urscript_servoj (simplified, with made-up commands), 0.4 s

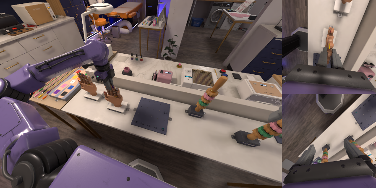R joints 168 69 57 117 66 155 -167, 320 -300 395, 0 0 -100, 50 87 0, 94. L joints 125 74 69 114 -35 -120 -8, 438 332 216, 0 -1 -100, 100 4 0, 17. Torso joints 686. Base. Camera 123 26 618, 61 22 -76, 34 -94 0
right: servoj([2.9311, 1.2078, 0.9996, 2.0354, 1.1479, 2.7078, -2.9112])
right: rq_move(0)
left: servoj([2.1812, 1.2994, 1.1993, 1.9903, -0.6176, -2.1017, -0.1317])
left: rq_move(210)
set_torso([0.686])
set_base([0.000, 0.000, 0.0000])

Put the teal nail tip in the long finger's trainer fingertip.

right: servoj([2.9311, 1.2088, 0.9992, 2.0360, 1.1474, 2.7078, -2.9114])
left: servoj([2.2046, 1.2895, 1.2022, 1.9771, -0.5806, -2.1331, -0.1148])
left: rq_move(170)
